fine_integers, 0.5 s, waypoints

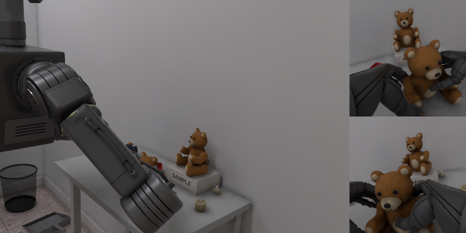R 435 -78 69, 11 81 -57, 99 -13 0, 50, tips 13 11 104, 18 73 105, 4 74 105, -11 73 102, -23 69 92. L 415 -20 73, -4 -51 -86, -100 -3 6, 62, tips 13 -3 104, 19 -78 106, 3 -76 105, -10 -71 102, -23 -72 93. Base. Camera -191 -870 562, 66 71 -25, 74 -67 6
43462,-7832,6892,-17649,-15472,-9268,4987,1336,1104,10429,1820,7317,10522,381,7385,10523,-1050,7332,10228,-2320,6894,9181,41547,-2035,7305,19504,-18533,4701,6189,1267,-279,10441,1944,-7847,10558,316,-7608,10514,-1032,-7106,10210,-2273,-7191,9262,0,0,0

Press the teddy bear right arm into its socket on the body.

43528,-8180,6750,-17772,-15424,-9237,5464,1343,804,10455,1789,7582,10531,411,7649,10549,-1038,7570,10231,-2320,7194,9181,41664,-1671,7438,19656,-18454,4747,6748,1270,27,10436,1914,-8074,10576,282,-7958,10542,-1032,-7416,10210,-2276,-7413,9157,-2,22,-1
